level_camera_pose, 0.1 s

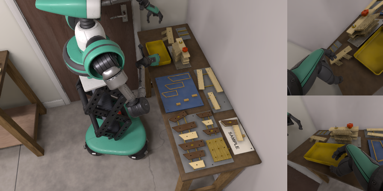R 11 1116 1140, -18 69 70, 97 -1 25, 25, tips 15 27 124, 23 67 125, 7 67 125, -10 40 66, -22 39 59. L 37 1032 1439, 0 100 0, -100 0 0, 67, tips 15 -6 124, 24 -88 125, 7 -88 125, -10 -40 66, -21 -39 60. Base. Camera 2033, -3 81 59, 100 4 0
R503779535482569570597499525025t500500500i500500500m500500500r500500500l500500500 L509758610500600500400500500067t500500500i500500500m500500500r500500500l500500500 B500500500

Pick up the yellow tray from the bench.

R504783535482569570597500525018t500501500i500498500m500498500r500499500 L509758610499600500400499500067
